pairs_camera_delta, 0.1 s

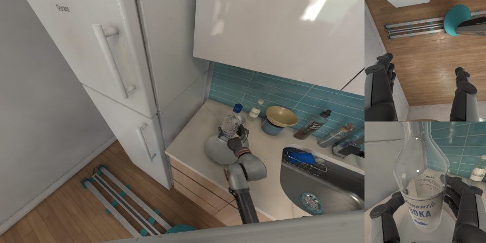R 245 41 656, -9 -60 80, 100 -6 6, 73, tips 0 -46 145, 23 43 147, 0 44 146, -23 43 147. L -534 155 224, 0 69 73, 71 51 -48, 126, tips 0 76 145, 23 -74 147, 0 -74 147, -23 -74 147. Base. Camera 675, 0 -69 -73

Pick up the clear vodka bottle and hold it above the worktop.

R: position x=+0 y=-1 z=-2 grip=-14 thumb thumb_x=+0 thumb_y=+35 thumb_z=-8 index index_x=+0 index_y=-20 index_z=-3 middle middle_x=+0 middle_y=-21 middle_z=-3 ring ring_x=+0 ring_y=-21 ring_z=-3 | L: position x=+0 y=+1 z=-1 | base forward=-2 left=-3 turn_left=-0.2
